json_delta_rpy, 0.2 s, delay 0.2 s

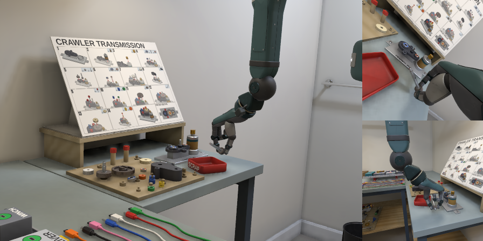R 504 -184 37, 3 -6 -100, 93 -36 5, 5, tips 16 32 123, 16 60 125, 7 45 63. Base. Camera 125 1036 336, 39 -91 -17, -92 -40 5

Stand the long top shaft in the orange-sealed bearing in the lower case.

{"arm": {"position": {"x": 1.1, "y": 2.9, "z": 2.8}, "rotation": {"roll": 4.0, "pitch": -2.9, "yaw": -5.7}, "grip": 0.00}}
